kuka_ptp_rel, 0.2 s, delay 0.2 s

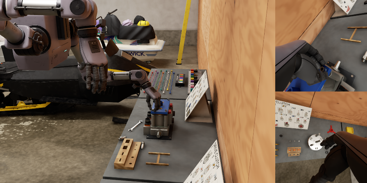R joints 1 118 97 -71 82 -137, 376 -456 1452, -40 23 -89, 71 -54 -46, 96, tips 15 -12 123, 26 105 124, 5 106 125, -16 106 122, -40 102 103. L joints 4 27 88 48 -63 -36, 484 391 989, -1 0 -100, -86 51 1, 17, tips 16 -32 124, 22 -65 126, 5 -61 125, -11 -41 60, -27 -39 55. Torso joints 698. Base. Camera 692 -1421 1753, -16 93 -33, 99 16 -2

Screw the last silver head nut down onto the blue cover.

R: PTP_REL {A1 0.07, A2 -0.19, A3 0.39, A4 -0.10, A5 0.01, A6 0.35}
L: PTP_REL {A1 0.29, A2 -6.95, A3 -1.20, A4 -23.52, A5 -2.49, A6 27.58}
L: GRIP(15.3)
L: SET_index({index_x 0.6, index_y 1.7, index_z -0.5})
L: SET_middle({middle_x 0.0, middle_y -0.9, middle_z 0.7})
SET_base({forward 0.1, left -0.2, turn_left -0.05})
